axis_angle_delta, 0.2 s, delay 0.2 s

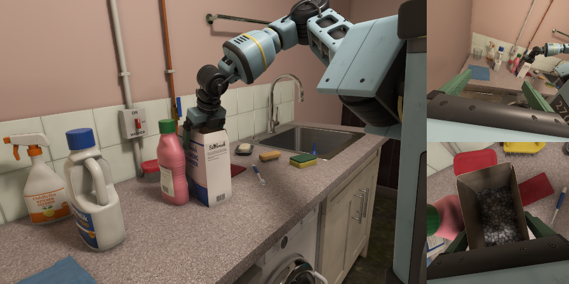R 192 -677 184, 9 -39 -92, -98 -20 -1, 105. L 406 98 393, 21 -96 -19, -97 -22 7, 110. Camera 433 37 400, -35 -89 -28, -92 38 -6

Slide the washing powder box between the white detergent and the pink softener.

right position: 0.0 0.0 0.0; gripper: 10.0
left position: 0.0 0.0 0.0
